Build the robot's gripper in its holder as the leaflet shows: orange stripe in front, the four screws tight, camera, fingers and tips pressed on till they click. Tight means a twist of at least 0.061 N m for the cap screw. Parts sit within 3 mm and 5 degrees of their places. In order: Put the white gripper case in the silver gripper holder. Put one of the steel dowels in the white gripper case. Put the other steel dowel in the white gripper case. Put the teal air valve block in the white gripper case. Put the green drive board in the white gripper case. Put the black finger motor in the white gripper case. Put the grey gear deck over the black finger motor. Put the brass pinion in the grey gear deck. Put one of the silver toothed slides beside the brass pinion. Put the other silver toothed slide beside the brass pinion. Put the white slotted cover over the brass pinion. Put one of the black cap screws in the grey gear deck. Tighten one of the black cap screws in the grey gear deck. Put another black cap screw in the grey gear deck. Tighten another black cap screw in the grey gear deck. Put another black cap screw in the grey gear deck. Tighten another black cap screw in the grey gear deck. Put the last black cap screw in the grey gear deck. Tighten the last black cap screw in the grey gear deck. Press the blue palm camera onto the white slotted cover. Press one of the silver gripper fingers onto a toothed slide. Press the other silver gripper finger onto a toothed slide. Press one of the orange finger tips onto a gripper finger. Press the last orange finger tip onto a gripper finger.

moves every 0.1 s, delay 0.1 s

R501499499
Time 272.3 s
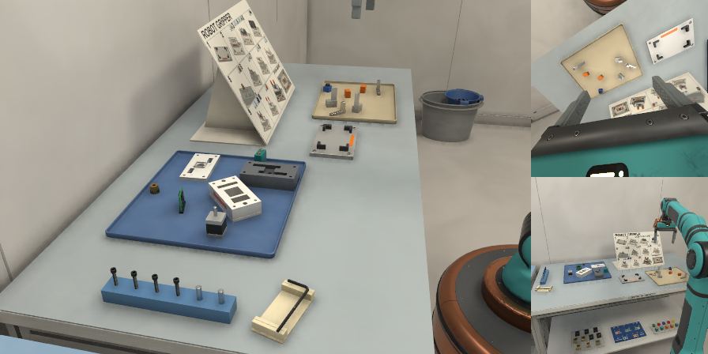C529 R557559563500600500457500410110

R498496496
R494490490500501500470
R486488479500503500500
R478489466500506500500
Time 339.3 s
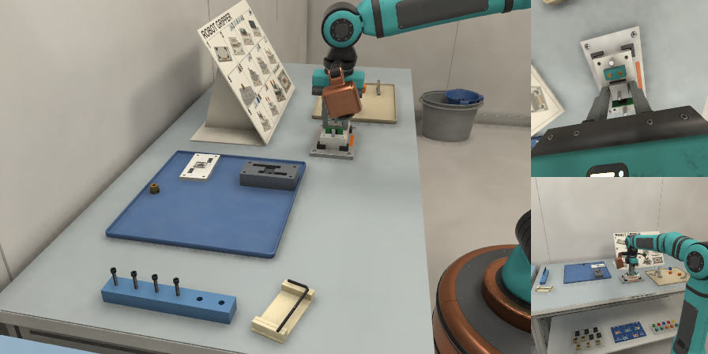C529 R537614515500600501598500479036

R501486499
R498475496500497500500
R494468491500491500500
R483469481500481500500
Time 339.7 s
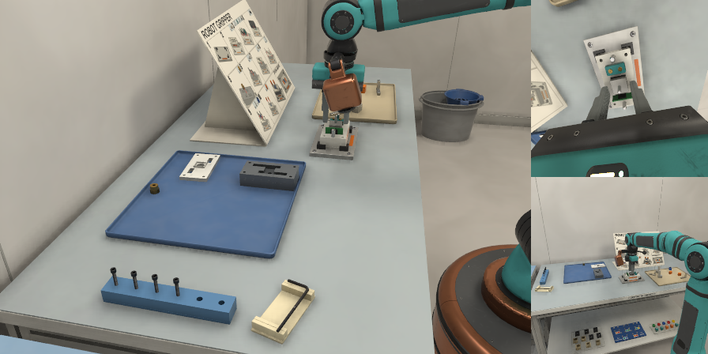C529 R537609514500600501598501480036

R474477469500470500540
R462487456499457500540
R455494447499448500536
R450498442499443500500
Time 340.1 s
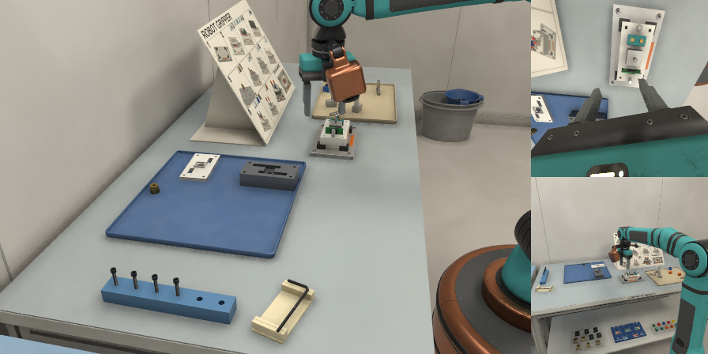C529 R527602502499600501598500519077

R449501441500442500500
R449505441500443500500
R452511444499446500500
R459520452499454500500
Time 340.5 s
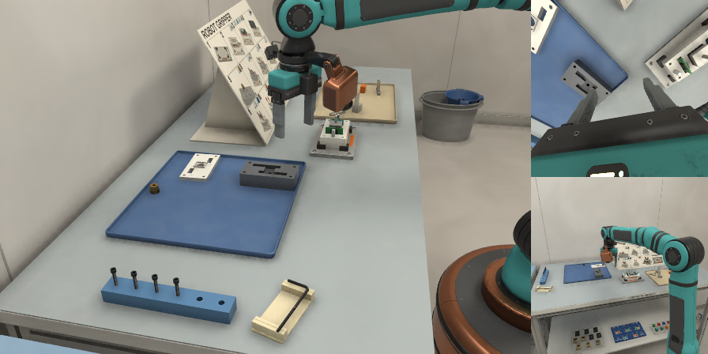C529 R510603481500600501562500578080

R469525463499463500500
R481523477500476500500
R490516487500487500500
hold
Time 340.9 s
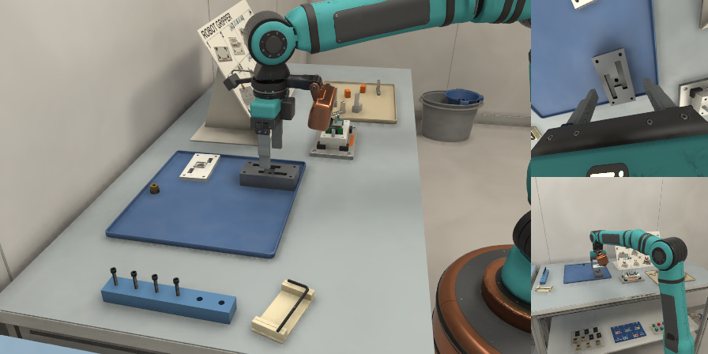C529 R499611468500600500524500597080

hold
hold
R501500501
R501503500499500501500
R502507500
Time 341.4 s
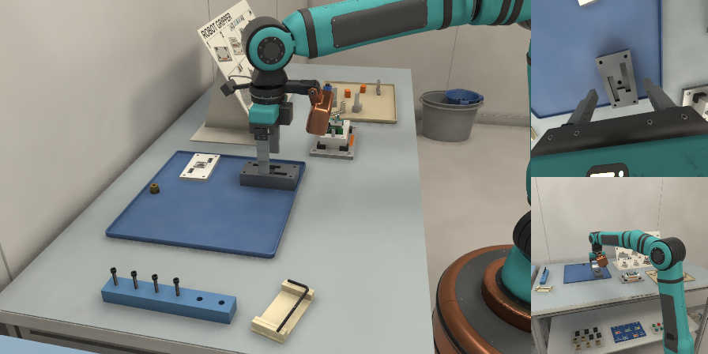C529 R499612467500600500523500597080

R502513500
R502518500
R501518500500499500500
R501514500
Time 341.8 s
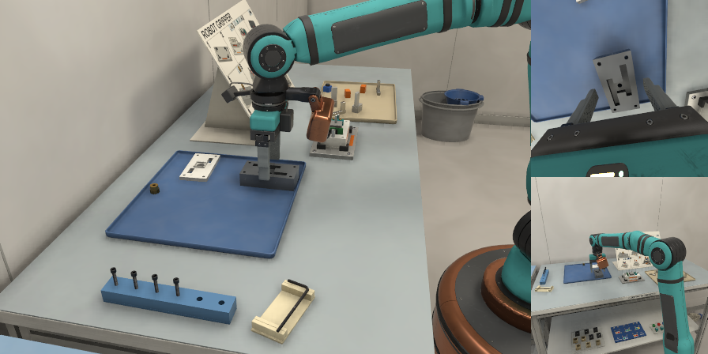C529 R499617467500600499522501597080

hold
R502502501500500500460
R502500501500500500460
R501499500500500500460
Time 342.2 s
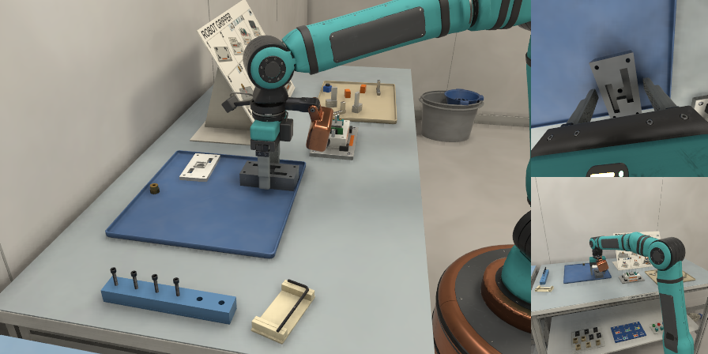C529 R499621467500600500522501598072

R501499500500500500490
R501499500500500500490
R501499501500500500490
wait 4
R502493500
R502485501500501500500
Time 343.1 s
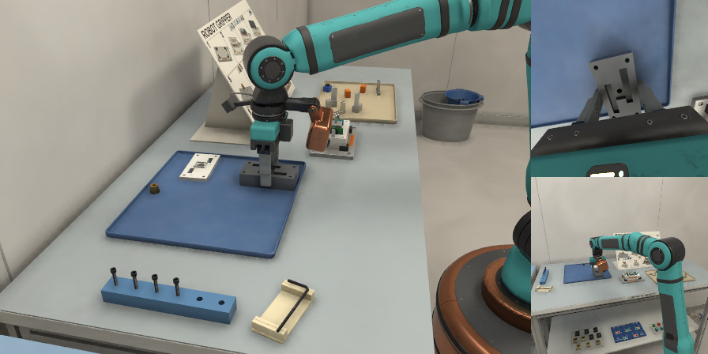C529 R499621467500600500522500598058

R506470505500505501500
R511458512500511501500
R522448524500523500500
R533447536500535500500
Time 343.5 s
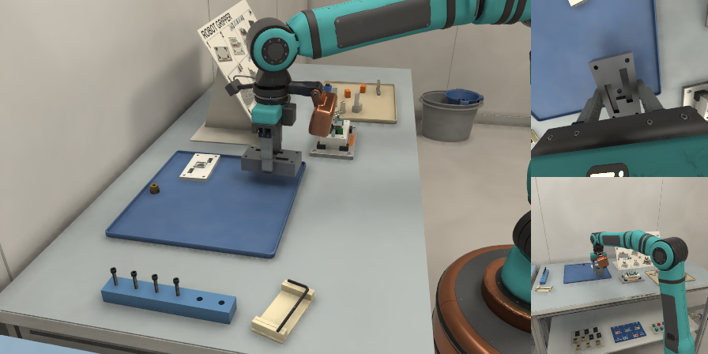C529 R501611470499600500529501596058

R544456549500547500500
R552468557500555500500
R555482562500560500500
R556492563500561499500
